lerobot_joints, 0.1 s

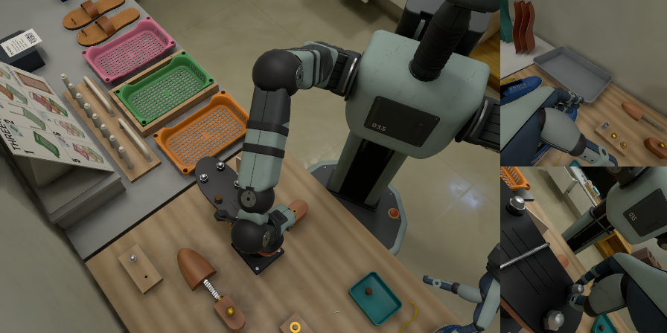R joints 135 8 15 84 1 -86 -153, 452 -166 187, 1 -1 -100, -95 31 -1, 5, tips 13 26 104, 13 51 106, 5 37 59, -8 34 52. L joints 145 50 65 111 57 -8 36, 529 157 355, 24 -75 -61, -78 -52 33, 81, tips 13 10 103, 18 -89 104, 3 -89 105, -11 -90 102. Torso joints 675. Base. Camera 775 -75 1093, -43 -21 -88, -43 90 0
{"right_j1.pos": 135.0, "right_j2.pos": 8.3, "right_j3.pos": 14.8, "right_j4.pos": 84.1, "right_j5.pos": 1.4, "right_j6.pos": -85.7, "right_j7.pos": -153.3, "right_grip.pos": 6, "right_thumb_x.pos": 12.9, "right_thumb_y.pos": 26.4, "right_thumb_z.pos": 104.3, "right_index_x.pos": 13.4, "right_index_y.pos": 50.8, "right_index_z.pos": 105.8, "right_middle_x.pos": 5.4, "right_middle_y.pos": 37.0, "right_middle_z.pos": 59.2, "right_ring_x.pos": -8.3, "right_ring_y.pos": 33.7, "right_ring_z.pos": 52.3, "left_j1.pos": 144.7, "left_j2.pos": 50.3, "left_j3.pos": 64.5, "left_j4.pos": 111.3, "left_j5.pos": 57.1, "left_j6.pos": -8.4, "left_j7.pos": 35.9, "left_grip.pos": 100, "left_thumb_x.pos": 12.6, "left_thumb_y.pos": 10.3, "left_thumb_z.pos": 103.3, "left_index_x.pos": 17.8, "left_index_y.pos": -89.0, "left_index_z.pos": 104.3, "left_middle_x.pos": 3.4, "left_middle_y.pos": -89.5, "left_middle_z.pos": 105.3, "left_ring_x.pos": -10.6, "left_ring_y.pos": -90.1, "left_ring_z.pos": 102.1, "t1.pos": 675.3, "forward.pos": 0.0, "left.pos": 0.0, "turn_left.pos": 0.0}

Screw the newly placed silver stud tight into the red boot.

{"right_j1.pos": 135.5, "right_j2.pos": 16.8, "right_j3.pos": 20.1, "right_j4.pos": 87.5, "right_j5.pos": 6.7, "right_j6.pos": -79.3, "right_j7.pos": -142.2, "right_grip.pos": 0, "right_thumb_x.pos": 13.8, "right_thumb_y.pos": 38.7, "right_thumb_z.pos": 100.8, "right_index_x.pos": 15.8, "right_index_y.pos": 34.9, "right_index_z.pos": 99.7, "right_middle_x.pos": 5.4, "right_middle_y.pos": 36.9, "right_middle_z.pos": 56.9, "right_ring_x.pos": -8.3, "right_ring_y.pos": 33.7, "right_ring_z.pos": 50.7, "left_j1.pos": 144.7, "left_j2.pos": 50.2, "left_j3.pos": 64.6, "left_j4.pos": 111.3, "left_j5.pos": 57.1, "left_j6.pos": -8.3, "left_j7.pos": 36.0, "left_grip.pos": 100, "left_thumb_x.pos": 12.6, "left_thumb_y.pos": 10.3, "left_thumb_z.pos": 103.3, "left_index_x.pos": 17.8, "left_index_y.pos": -89.0, "left_index_z.pos": 104.3, "left_middle_x.pos": 3.4, "left_middle_y.pos": -89.5, "left_middle_z.pos": 105.3, "left_ring_x.pos": -10.6, "left_ring_y.pos": -90.1, "left_ring_z.pos": 102.1, "t1.pos": 675.3, "forward.pos": 0.1, "left.pos": 0.1, "turn_left.pos": 0.0}
